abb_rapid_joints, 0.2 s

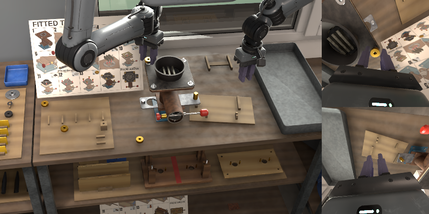R joints 17 68 -94 125 -24 -54 97, 98 -271 998, 0 0 -100, -24 97 0, 18. L joints -13 15 -48 109 23 -90 -15, 235 60 1007, -1 1 -100, 67 74 0, 33. Torso joints 736. Base. Camera -1114 289 2075, 71 -15 -69, -17 -98 4
T_ROB_R: MoveAbsJ [17.3,68.3,-94.0,124.9,-23.6,-53.9,96.8], vmax, fine, tool0;
T_ROB_R: g_MoveTo 17.7;
T_ROB_L: MoveAbsJ [-13.0,14.9,-48.3,109.3,23.0,-90.1,-15.0], vmax, fine, tool0;
T_ROB_L: g_MoveTo 32.9;
Set_torso [736.3];
Set_base [0.0,0.0,0.0];

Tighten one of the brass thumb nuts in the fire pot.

T_ROB_L: MoveAbsJ [-11.5,14.7,-51.8,108.4,37.1,-90.2,-1.9], vmax, fine, tool0;
Set_base [-0.2,-0.1,0.0];
